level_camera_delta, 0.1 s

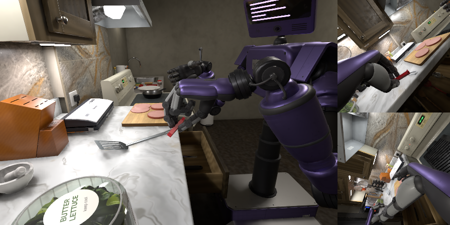R 98 116 1182, -12 -13 -98, -94 32 7, 168, tips 26 -19 216, 37 182 218, 7 183 219, -22 184 213, -49 181 180. L 28 260 617, -45 88 16, 82 47 -32, 8, tips 26 -63 217, 41 -97 219, 11 -98 219, -18 -73 98, -38 -73 89. Camera 1366, -1 33 94, 100 3 0

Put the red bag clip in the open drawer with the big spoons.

R500500500500500500500 L520502549506510509492t502485495i498508497m500507497r500498499l501500500
